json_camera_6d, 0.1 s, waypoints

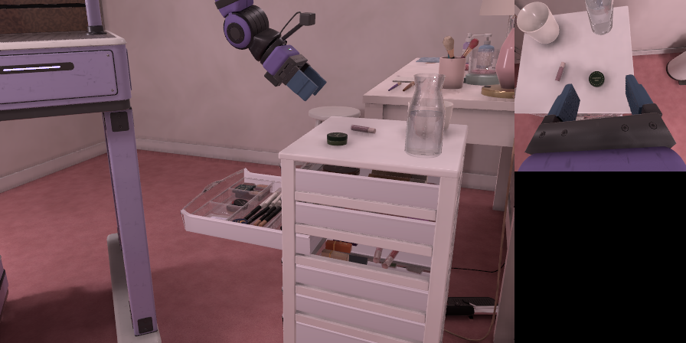R 114 -173 960, 73 68 -6, -33 28 -90, 75. Camera 504, -3 -95 -32
{"arm": {"position": [0.114, -0.173, 0.960], "rotation": [0.599, -0.673, -0.433, -0.334, 0.281, -0.900], "gripper": 0.075}}

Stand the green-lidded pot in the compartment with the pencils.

{"arm": {"position": [0.155, -0.145, 0.990], "rotation": [0.672, -0.616, -0.411, -0.261, 0.322, -0.910], "gripper": 0.075}}
